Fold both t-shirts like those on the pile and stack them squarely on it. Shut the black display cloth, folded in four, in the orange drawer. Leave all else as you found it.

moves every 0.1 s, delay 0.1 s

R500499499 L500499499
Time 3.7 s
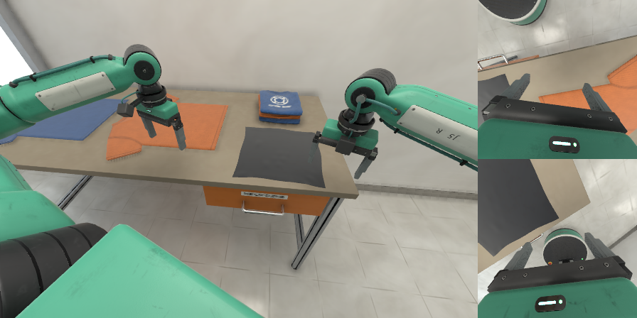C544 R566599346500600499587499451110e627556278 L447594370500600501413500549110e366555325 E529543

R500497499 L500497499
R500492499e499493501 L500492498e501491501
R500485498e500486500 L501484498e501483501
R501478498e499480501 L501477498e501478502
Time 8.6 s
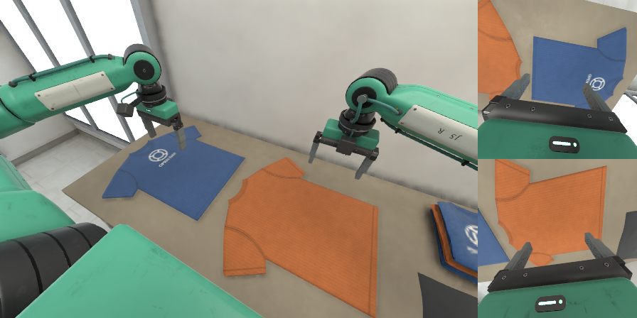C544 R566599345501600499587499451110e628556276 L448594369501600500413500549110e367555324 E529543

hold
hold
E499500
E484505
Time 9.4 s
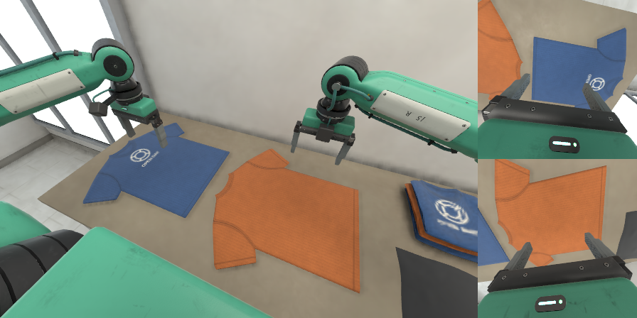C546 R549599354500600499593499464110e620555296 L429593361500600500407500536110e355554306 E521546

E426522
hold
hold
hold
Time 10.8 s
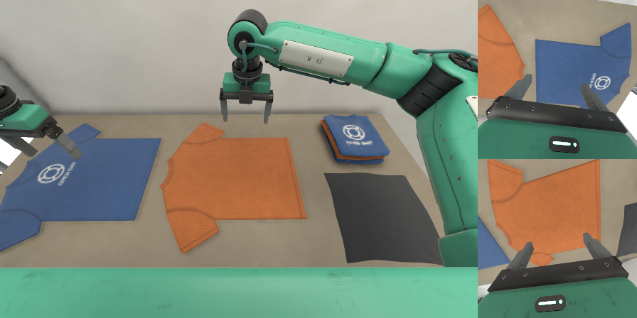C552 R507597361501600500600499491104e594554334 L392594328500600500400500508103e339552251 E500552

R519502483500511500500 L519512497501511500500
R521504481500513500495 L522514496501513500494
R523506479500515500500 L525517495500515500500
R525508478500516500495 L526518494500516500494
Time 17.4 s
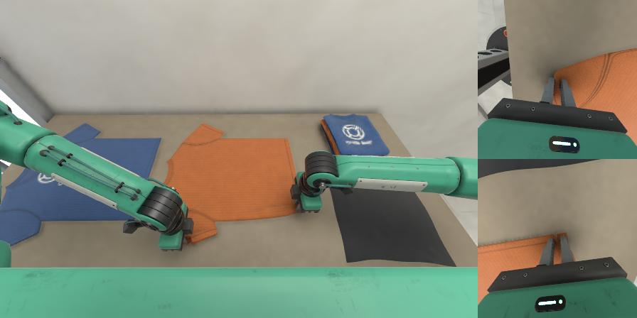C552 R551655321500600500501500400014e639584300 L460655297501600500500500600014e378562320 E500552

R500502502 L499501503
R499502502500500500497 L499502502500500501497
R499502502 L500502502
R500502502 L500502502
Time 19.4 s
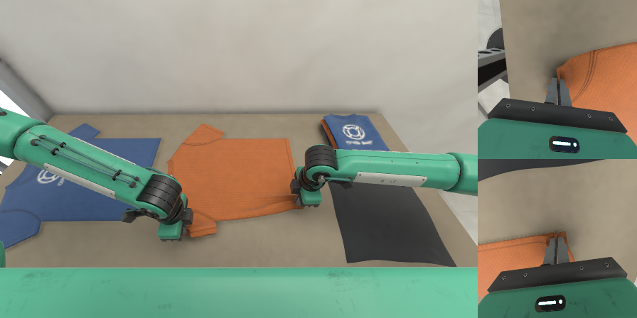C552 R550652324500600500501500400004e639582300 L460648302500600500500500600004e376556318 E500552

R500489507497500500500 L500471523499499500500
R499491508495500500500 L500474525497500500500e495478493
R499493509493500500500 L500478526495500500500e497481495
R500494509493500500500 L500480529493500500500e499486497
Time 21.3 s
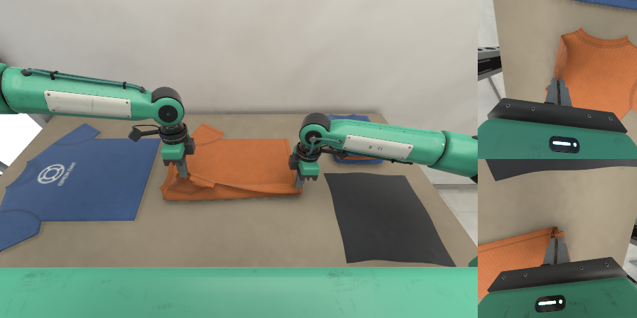C552 R550645334500598479500479402004e634579307 L460626335500598480499520598004e376542316 E500552

R500500501498500500500 L500501507498500500500
R499499503496500500500 L500503514496500500500
R500499504494500500500 L500505521494500500500
R500501506492500500500 L500508526492500500500e515510513
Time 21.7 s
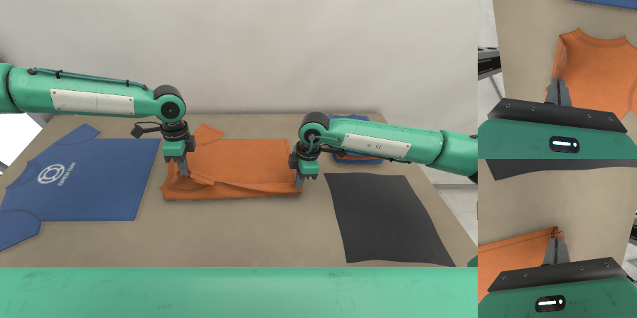C552 R550645335500597476500476403004e633579308 L459627338500597476499524597004e378543318 E500552

R500502507491500500500 L500511528491500500500e520512516
R500502506491500499500 L500513526491500500500e521514516
R499502505491499500500 L500515524491500499500
R499503504491499500500 L499517521491500499500
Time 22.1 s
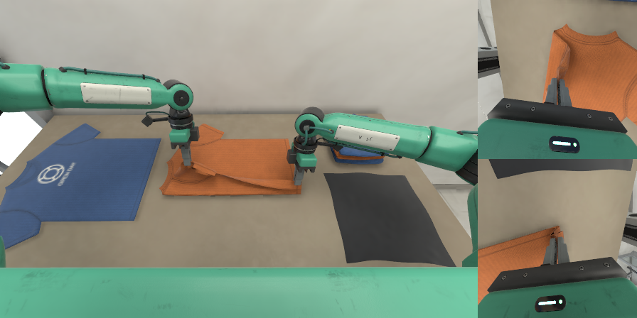C553 R550646338500593464500464407004e629580311 L459631349500593464499536593004e385548323 E500552

R499503504491500500500 L499519519492500500500
R500505503491500500500 L500523518492500500500
R500506503492500500500 L500526516492500500500
R500507503492500500500 L500527513492500500500e526522512
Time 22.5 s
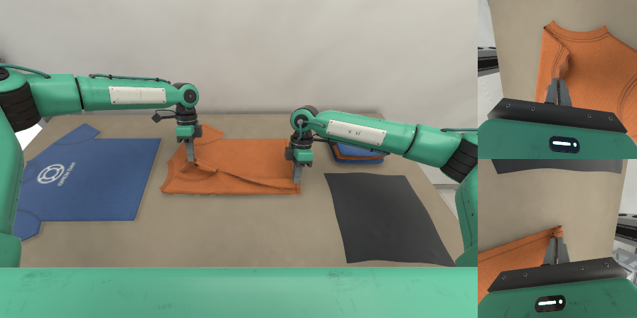C553 R550648340500588452501452412004e625583314 L459640358501588452499548588004e393557328 E500552

R500506502493500499500 L500524509494500500500e523520510
R500504501495500499500 L500517506496500500500
R500503499497500500500 L499511502
L499504501499500500500
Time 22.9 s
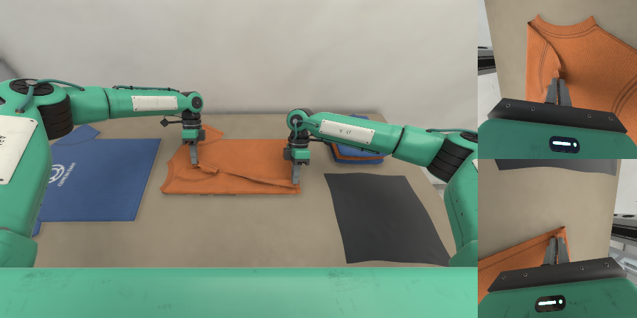C553 R550651341501583444500444417004e621585316 L459650363501583444499556583004e401565332 E500552

R500500499
hold
hold
hold
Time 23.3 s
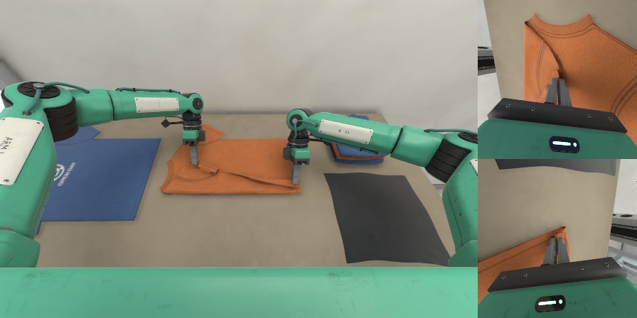C553 R550651341500582443501443418004e621585316 L459651363501582443499557582004e401566332 E500552

hold
R500499498 L500499496
R500499497 L500499494
R499498496 L500499492500501500500
R499498496 L500499491
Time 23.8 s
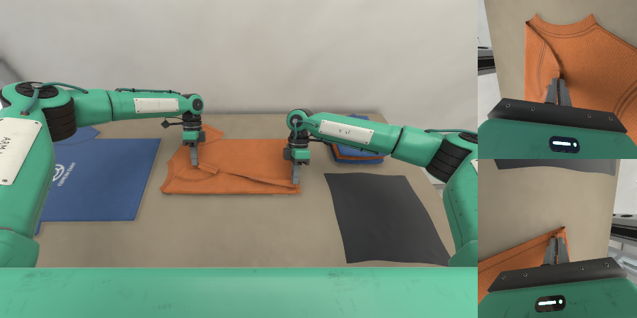C553 R550651341500582443501443418004e621585316 L459651362501582443499557582004e401566332 E500552

R500499497 L500500491
R500499497 L500499492
L500499495
hold
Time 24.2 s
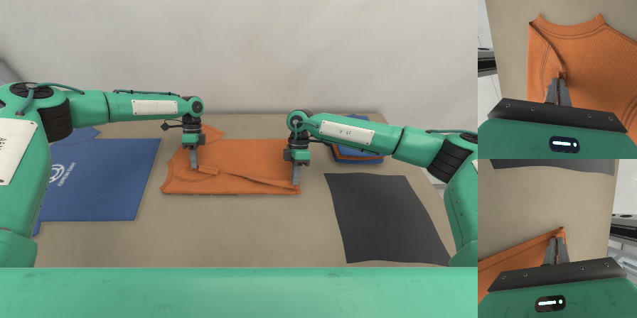C553 R550651340500582443501443418004e622585316 L459651359500582443500557582004e399566331 E500552

hold
hold
R500499499500500500510 L500499499500500500510
R500498500500500500517 L500498499500500500517
R500497500 L499497500
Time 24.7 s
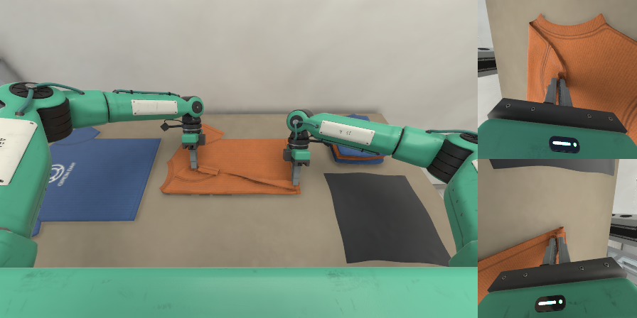C553 R550651340500582443501443418014e622585316 L459651359500582443500557582014e399566331 E500552

R500496501500500499508 L499496501500500500508
R500496501 L500496501
R500496502501500500500 L500495502501499500504
R500494505503500500500 L500493505502499500500
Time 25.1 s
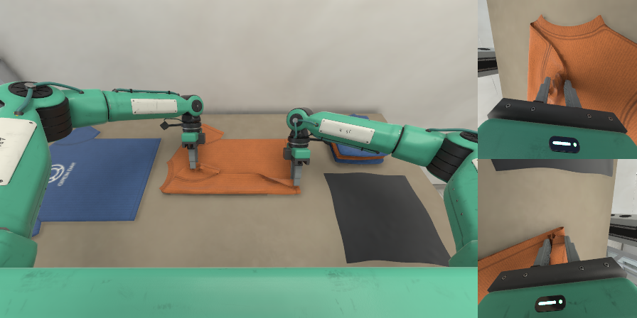C553 R550650340501582443500443418029e621585316 L459650360500582443500557582029e399565331 E500552

R500492508504500500505 L500491508503500500504
R499490511504500500500 L500490510504500500500
R499489513503500500500 L499490512504500500503e506491503
R500488514504500500500 L499489514504500500500e507491503
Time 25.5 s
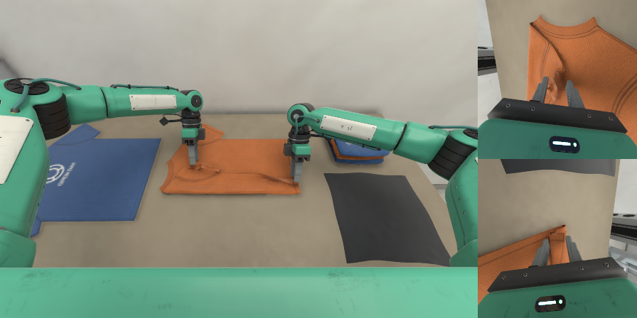C553 R550647344501584446500446416034e621583317 L459647363500584446499554584037e399564331 E500552

R500489514505500500500 L500488515505500500500
R500489515507500500500 L500489516507500500500
R499489517508500500503 L500489517508500500500
R499488518509500500500 L500488518509500500500
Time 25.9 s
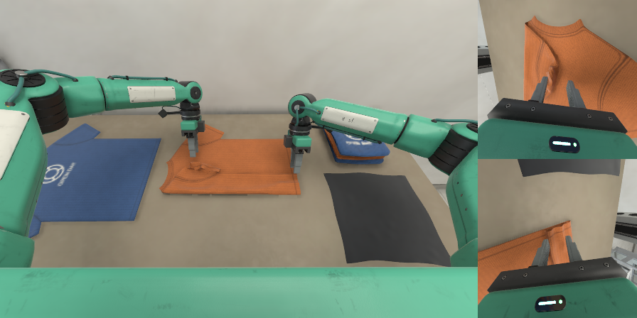C553 R550643350501588452500452412034e621580318 L459643369500588452499548588040e400560332 E500552

R499489519509500500500 L501489520509500501500
R500488520509500500500e498489504 L501489521509500501500
R500489520509500500500 L501489520509500500500
R500492513506500500500 L500492512506500500500
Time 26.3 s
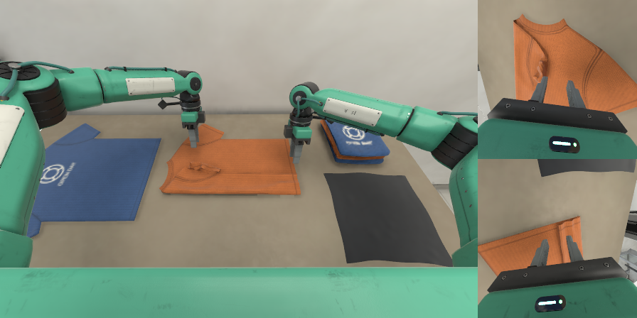C553 R550638359501593464500464407037e620576319 L460638378500593464499536593040e401556332 E500552

hold
hold
L500499499
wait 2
L501499495501500499500e500498500
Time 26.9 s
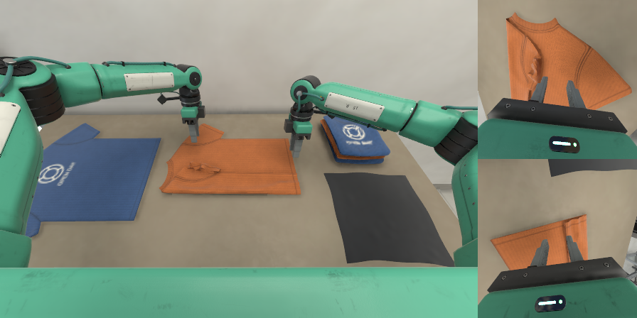C553 R550636362501595469500469405037e620574319 L460636382500595468499532595040e401555332 E500552

L501500489502500499500e495496498
L501500480504500500500e487494494
L501501473505500500500e483494492
L501501469506500500500e482493491
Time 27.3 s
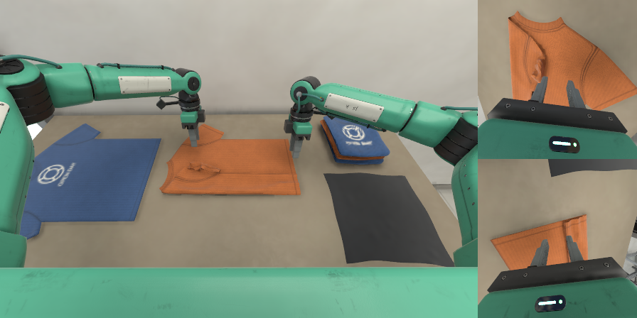C553 R550637362501595469500469405037e620574319 L460637376500596472499528596040e398553330 E500552

L502502469506500500500e483495491
L502502469506500500500e484495491
L502504468505500500500e487494492
L502504469506500500500
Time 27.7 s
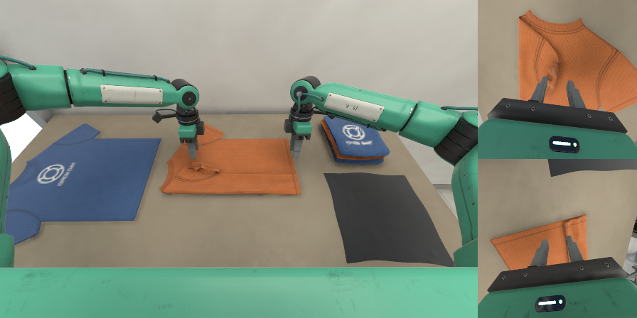C553 R550637362501595469500469405037e620574319 L461638364500598481499519598040e390549326 E500552

L501505469506500500500
L501507467506500500500
L501510466506500500500
L502513473507501500500
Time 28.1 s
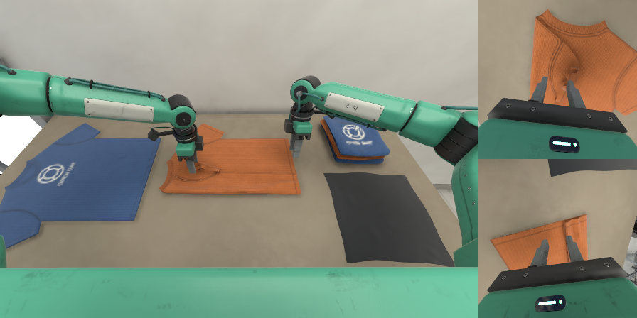C553 R550636362501595469500469405037e620574320 L462641350500600490499510600040e384547323 E500552

L501515481506500500500
L500517490505500500500e502506502
L500517496503500500500
L500513500502500500500
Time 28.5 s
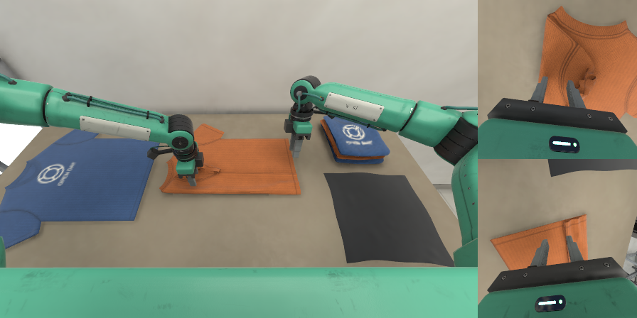C553 R550637363501595469500469405037e620574320 L462648344500600498500502600040e383549322 E500552

L500508502502500500500
L500503509
L500501516
L500500523
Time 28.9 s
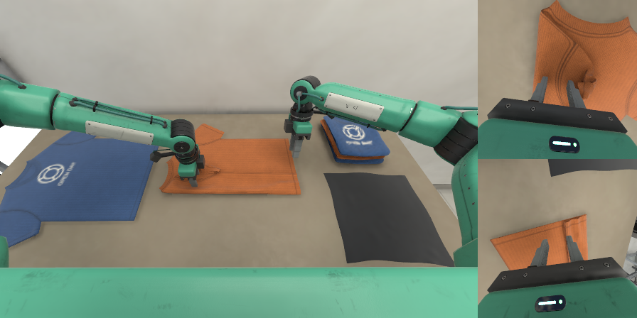C553 R550637362501595469500469405037e620574320 L462651347500600500500500600040e384551323 E500552

L499500528
L499499530e510501506
L500499529
L500499528
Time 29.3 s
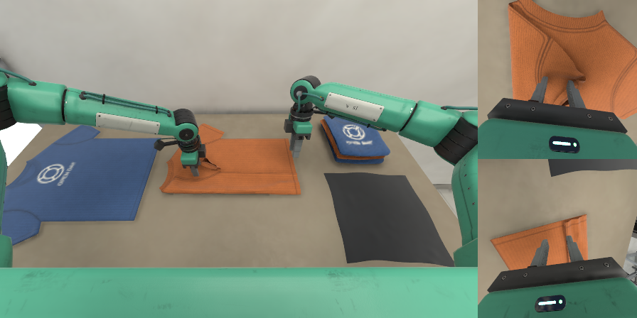C553 R550636362501595469500469405037e620574320 L462651358500600500500500600040e387552325 E500552

L500500526
L500500525
L499500525
L500500524e511503506
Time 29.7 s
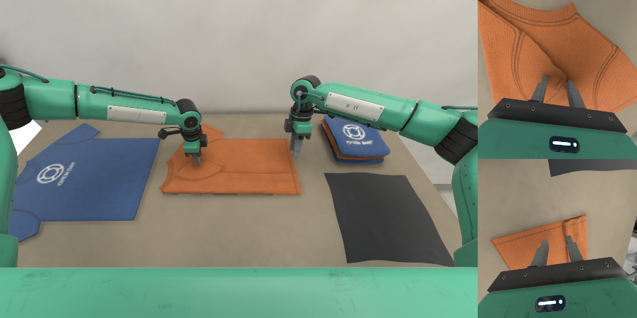C553 R550636362501595469500469405037e620574319 L462651370500600500500500600040e390553327 E500552

L500500523
L500499517
L500499510
L499499504
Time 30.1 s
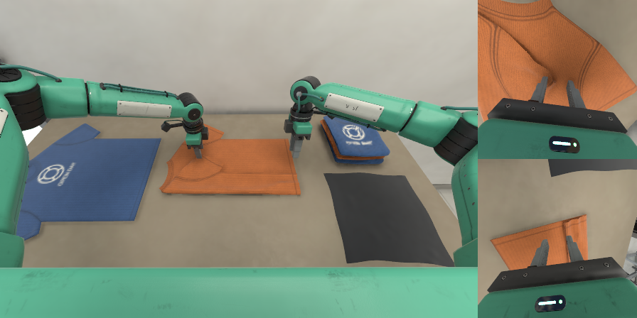C553 R550637362501595469500469405037e620574319 L462652378500600500500500600040e394555329 E500552

hold
hold
L500499499
L500499500
R500499503501500500500 L500498503
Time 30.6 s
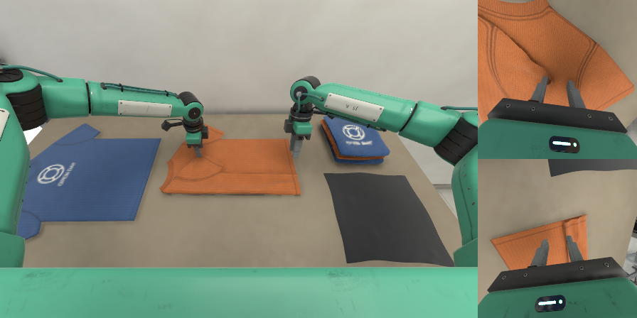C553 R550637362501595469500469405037e620574319 L462652379500600500500500600040e394556329 E500552

R500500508503500500500 L499497508
R499502516505500500500 L499495516
R499505523507500500500 L499493523
R500508527508500500500 L499493529e516504507
